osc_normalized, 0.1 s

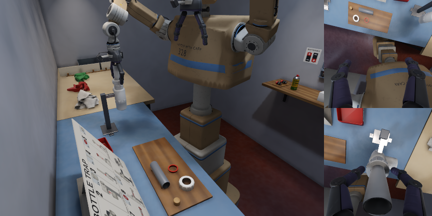R 401 -217 262, 0 0 -100, -7 -100 0, 62, tips 0 -39 145, 0 39 146. L 254 127 471, 0 0 -100, 0 -100 0, 126, tips 0 75 146, 0 -74 147. Base. Camera 839 672 592, -56 -69 -46, -77 64 -3

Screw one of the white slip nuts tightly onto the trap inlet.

[0.002, 0.001, -0.004, 0.000, -0.001, 0.344, 0.01, 0.000, 0.000, 0.000, 0.000, 0.000, 0.000, 0.000, 0.000, 0.000, 0.000, 0.000, 0.000, -1.00, 0.000, 0.000, 0.000, 0.000, 0.000, 0.000, 0.000, 0.000, 0.000]
